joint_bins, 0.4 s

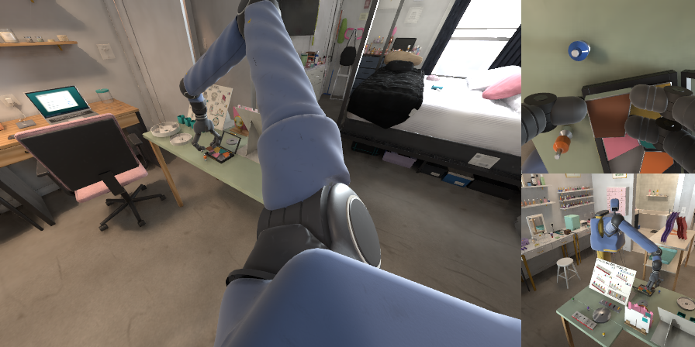R joints -42 131 4 81 -47 34 -128, 735 -772 839, 0 -1 -100, -49 -87 1, 34, tips 0 -30 158, 15 27 160, -15 26 160. Torso joints 549. Base. Head -66 39. Camera 91 -86 1375, 32 -71 -64, -91 -41 0

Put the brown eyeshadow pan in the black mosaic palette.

126 126 128 130 130 125 130 33 128 128 128 128 128 128 128 128 128 128 128 128 128 128 128
